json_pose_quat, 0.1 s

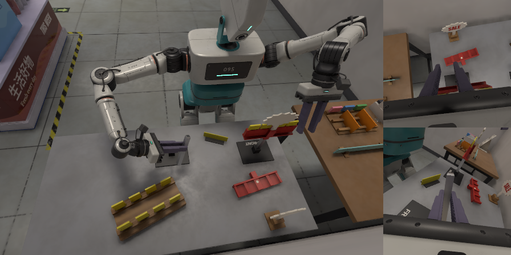R 410 -230 927, -17 89 -43, 92 29 25, 17. L 489 199 1117, 42 0 -91, 0 -100 0, 35. Base. Camera 807 -293 1676, -54 13 -83, 14 99 6
{"right": {"position": [0.410, -0.230, 0.927], "rotation": [0.358, -0.445, -0.720, -0.394], "gripper": 0.017}, "left": {"position": [0.489, 0.199, 1.117], "rotation": [0.002, 0.976, -0.001, 0.216], "gripper": 0.035}, "base": [0.000, 0.000, 0.000]}

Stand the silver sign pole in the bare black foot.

{"right": {"position": [0.393, -0.249, 0.940], "rotation": [0.398, -0.466, -0.666, -0.425], "gripper": 0.000}}
